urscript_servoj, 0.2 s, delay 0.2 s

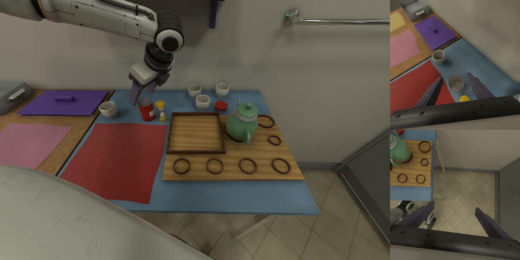R joints 126 77 -96 118 105 -99 26, 395 -339 959, 24 7 -97, 30 -95 0, 128. L joints 128 41 -132 103 89 -96 135, 472 384 885, 6 58 -81, 99 -10 0, 77. Torso joints 219. Base. Camera 142 32 1187, 62 27 -74, 41 -91 0
servoj([2.1937, 1.3415, -1.6745, 2.0579, 1.8301, -1.7200, 0.4483]) # right
rq_move(0) # right
servoj([2.2416, 0.7122, -2.3069, 1.8015, 1.5617, -1.6748, 2.3482]) # left
rq_move(102) # left
set_torso([0.219])
set_base([0.000, 0.000, 0.0000])

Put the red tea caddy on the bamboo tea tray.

servoj([2.1947, 1.3410, -1.6738, 2.0562, 1.8313, -1.7217, 0.4475]) # right
servoj([2.1557, 0.7285, -2.2705, 1.8113, 1.5019, -1.6702, 2.3869]) # left
set_torso([0.218])
set_base([0.000, 0.000, -0.0002])
